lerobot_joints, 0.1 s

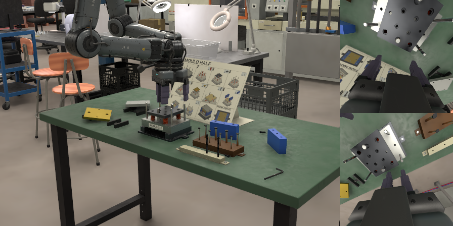R joints -17 12 -32 106 -21 -87 32, 239 -83 163, -3 -1 -100, 38 -92 0, 26. L joints 3 12 -39 88 -54 -78 -30, 312 67 134, 3 3 -100, -85 53 -1, 80. Torso joints 766. Base. Camera 116 -1790 622, 9 95 -29, 100 -10 -2
{"right_j1.pos": -16.9, "right_j2.pos": 11.6, "right_j3.pos": -31.9, "right_j4.pos": 106.0, "right_j5.pos": -20.6, "right_j6.pos": -87.4, "right_j7.pos": 31.7, "right_grip.pos": 27, "left_j1.pos": 3.5, "left_j2.pos": 12.5, "left_j3.pos": -38.6, "left_j4.pos": 88.1, "left_j5.pos": -53.8, "left_j6.pos": -78.0, "left_j7.pos": -29.9, "left_grip.pos": 85, "t1.pos": 766.2, "forward.pos": 0.0, "left.pos": 0.0, "turn_left.pos": 0.0}

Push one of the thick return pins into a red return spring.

{"right_j1.pos": -14.6, "right_j2.pos": 8.7, "right_j3.pos": -26.6, "right_j4.pos": 102.7, "right_j5.pos": -18.4, "right_j6.pos": -87.4, "right_j7.pos": 32.1, "right_grip.pos": 27, "left_j1.pos": -0.9, "left_j2.pos": 12.8, "left_j3.pos": -32.2, "left_j4.pos": 91.7, "left_j5.pos": -54.1, "left_j6.pos": -79.4, "left_j7.pos": -26.2, "left_grip.pos": 85, "t1.pos": 766.2, "forward.pos": -0.1, "left.pos": 0.0, "turn_left.pos": 0.0}
